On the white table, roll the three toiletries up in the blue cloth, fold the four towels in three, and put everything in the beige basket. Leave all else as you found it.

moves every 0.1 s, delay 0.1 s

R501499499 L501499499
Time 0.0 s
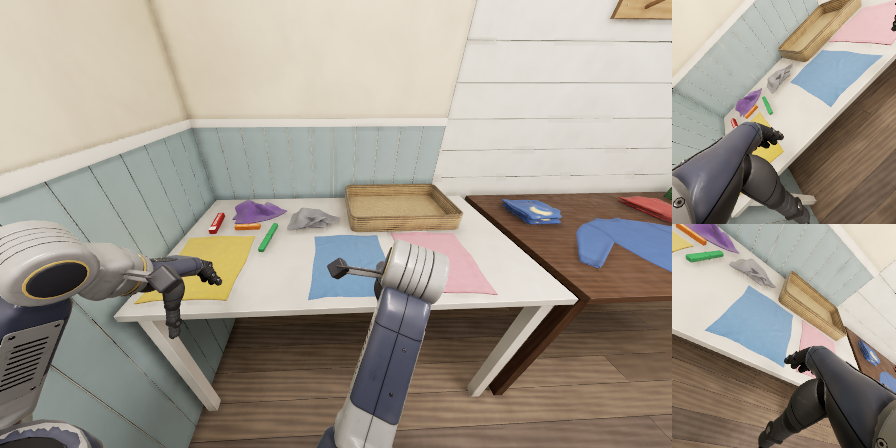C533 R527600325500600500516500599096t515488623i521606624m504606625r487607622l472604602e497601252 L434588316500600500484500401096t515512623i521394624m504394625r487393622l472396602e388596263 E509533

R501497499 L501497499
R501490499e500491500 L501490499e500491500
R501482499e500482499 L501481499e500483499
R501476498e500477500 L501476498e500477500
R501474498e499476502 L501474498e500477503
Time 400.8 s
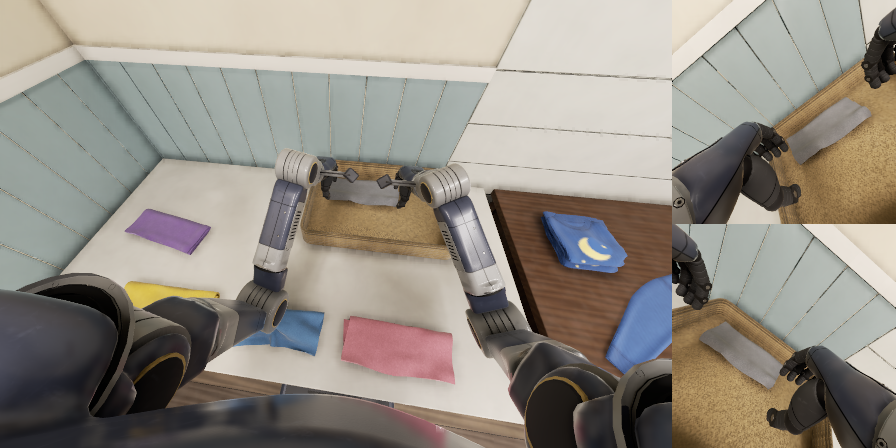C555 R548616356496599516508484598050t515514625i521580625m504579626r487580622l472582609e581615266 L498616365510599513478515404050t515486624i521421625m504421625r487420622l473418609e462620280 E508555

R497499499500500499500 B495523500
L495499498 B494531500
B493538500
B492544500
B491549500
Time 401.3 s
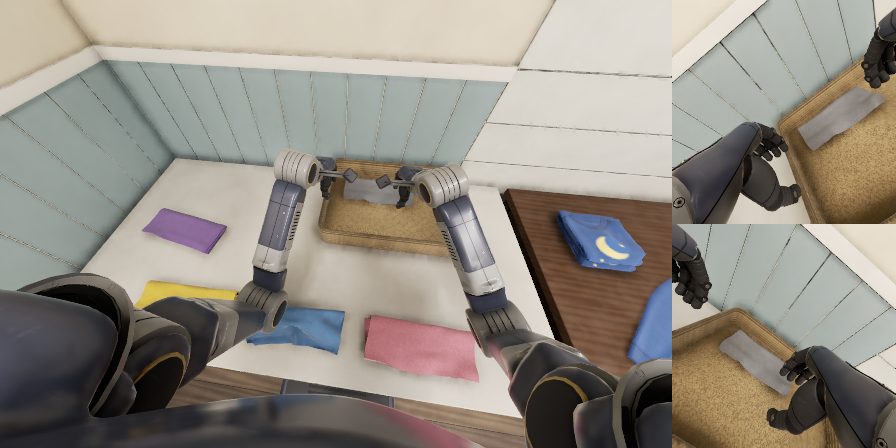C555 R548616356496599516508484598050t515514625i521580625m504579626r487580622l472582609e583614266 L498616365510599513478515404050t515486624i521421625m504421625r487420622l473418609e464620280 E508555

B491554500
B490559500
B488563500
B488565500
B488567500
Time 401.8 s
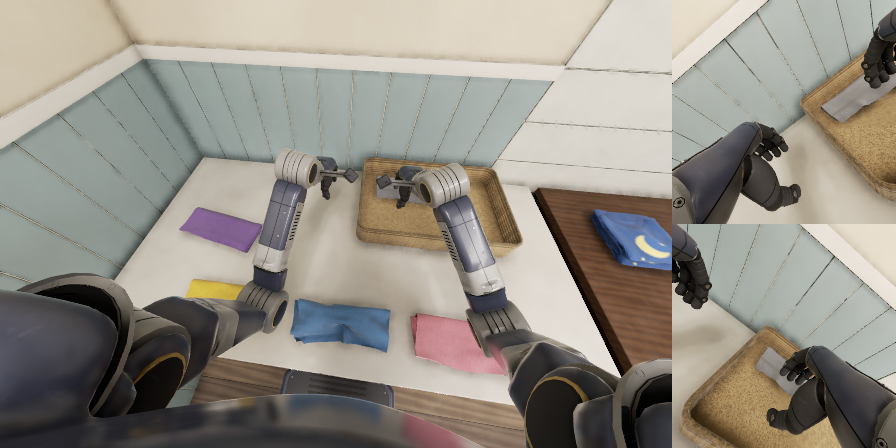C555 R548617356496599516508484598050t515514625i521580625m504579626r487580622l472582609e584614266 L498616365510599513478515404050t515486624i521421625m504421625r487420622l473418609e465620280 E508555

R500499499 B488568500
B488567500
B488566500
B488565500
B489562500
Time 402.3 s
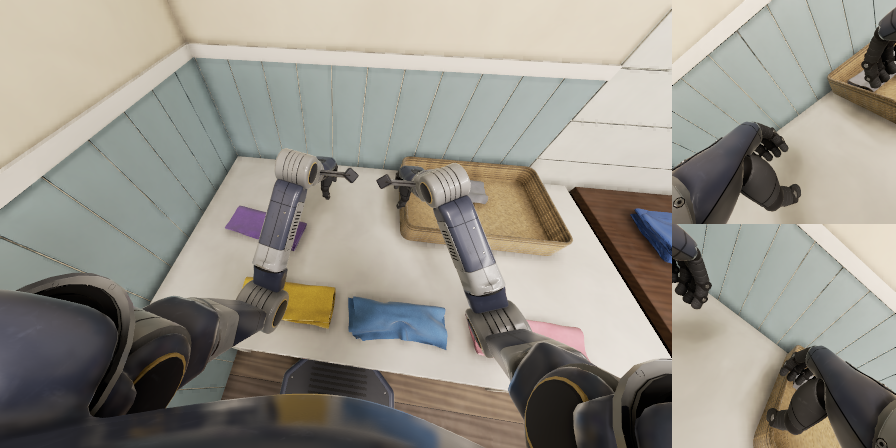C555 R549616356496599516508484598050t515514625i521580625m504579626r487580622l472582609e585614266 L498616365510599513478515404050t515486624i521421625m504421625r487420622l473418609e466620280 E508555

B489557500
B490553500
B491548500
B493542500
B494535500
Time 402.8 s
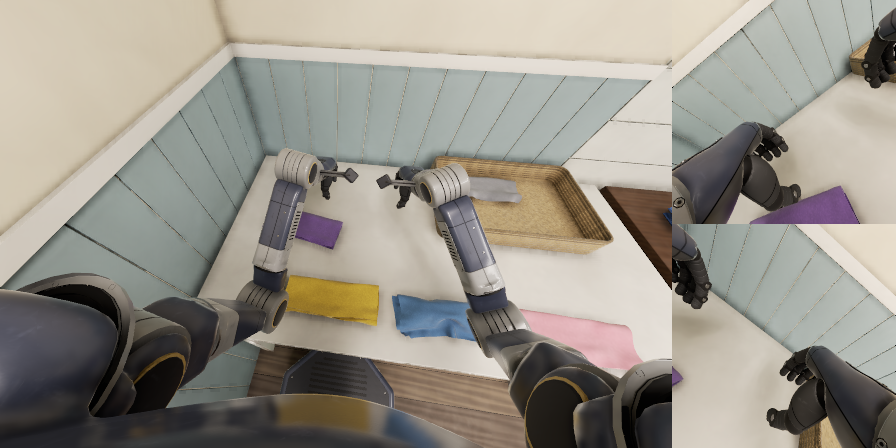C555 R549616356497599516508484598050t515514625i521580625m504579626r487580622l472582609e584614266 L498616365510599513478515404050t515486624i521421625m504421625r487420622l473418609e465620280 E508555

B495528500
B496521500
B497513500
B499506500
hold
